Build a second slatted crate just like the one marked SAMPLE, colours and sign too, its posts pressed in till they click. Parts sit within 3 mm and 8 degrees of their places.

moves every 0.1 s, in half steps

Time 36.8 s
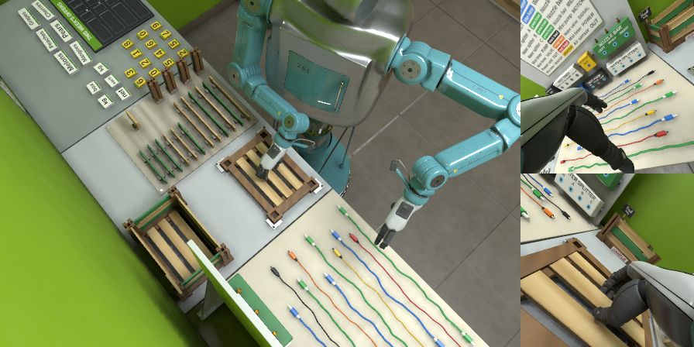C568 R512864395492599491426488434026t516525625i524566626m506566625e492830475 L596815333500600500550500586096t515512623i521394624m504394625e672756388

Rt500498500i500501500m500502500
R500498500t500497500i500502500m500502500
R500492500t500496500i500503500m500503500
R500484500t500495500
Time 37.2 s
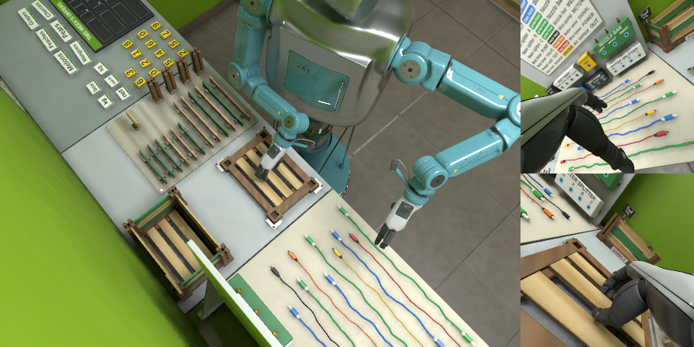C568 R512864395492599491426488434030t516523624i524568626m507568626e492830475 L596815333500600500550500586096t515512623i521394624m504394625e672756388

R500480500
R499486498t500496500
R499494498
Rt500501500i500501499
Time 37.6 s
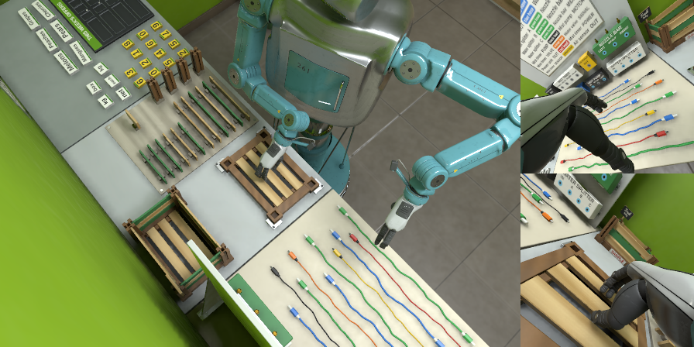C568 R512861395492599491426488434035t516519624i524570626m507570626e492830475 L596815333500600500550500586096t515512623i521394624m504394625e672756388

Rt500504500
hold
Rt499503500i499500500
hold
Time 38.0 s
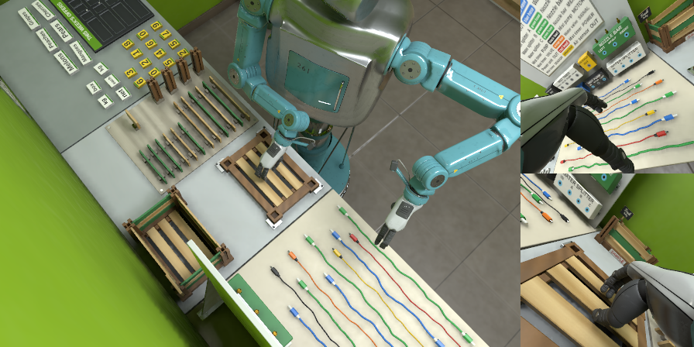C568 R512861395492599491426488434032t515523624i523570625m507570626e492830475 L596815333500600500550500586096t515512623i521394624m504394625e672756388

Ri500499500
R499498503t500497500i500502500m500503500
R487488510502494499500t500495500i500504500m500505500e478496506
R473478521502488499500t500496500i500504500e456494519
R448472538502478499500e428488543
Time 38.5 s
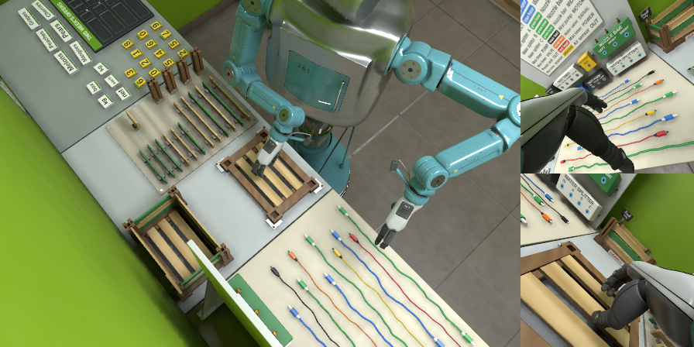C568 R508858398493599491430489429040t515519624i524574625m507574626e487829476 L596815333500600500550500586096t515512623i521394624m504394625e672756388

R428468555503470501500e405478566
R418466561503466501500e391462579
R417470559503464501500e390446585
R413484550504464500500e391428584
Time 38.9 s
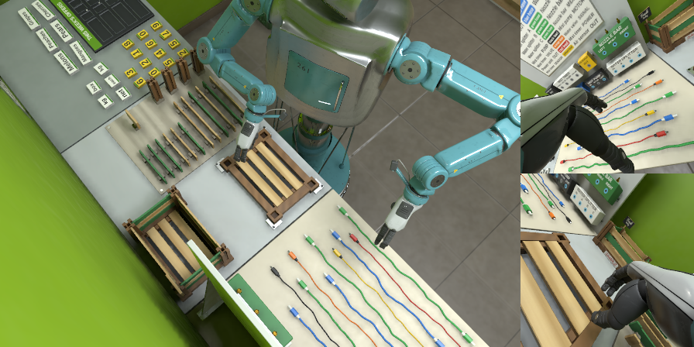C568 R491851410495599491451490414040t515519624i524574625m507575626e466821492 L596815333500600500550500586096t515512623i521394624m504394625e672756388

R407496539504464500500
R403496540503464501500
R402490547503466501500
R407480555504468500500
